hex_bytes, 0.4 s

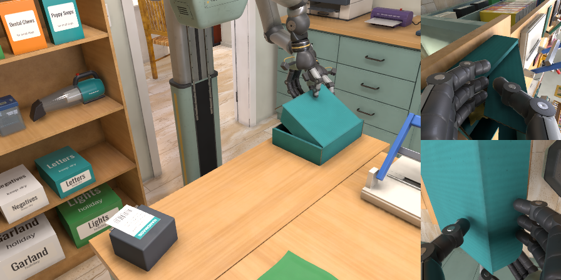R 295 551 1173, 15 97 -18, -64 23 73, 60, tips 0 -36 145, 23 36 146, 0 41 147, -23 40 147. L 397 614 1227, 30 57 -77, 21 -82 -53, 4, tips 0 12 145, 23 -10 146, 0 -10 146, -23 -10 147. Base. Camera 706, -4 52 85, 100 7 0

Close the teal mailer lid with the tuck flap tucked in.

8027E286570C7F880186B80080080080080C8048007C98018007E57F2800800800800800800F73800800800800800800800800800800800800800800800
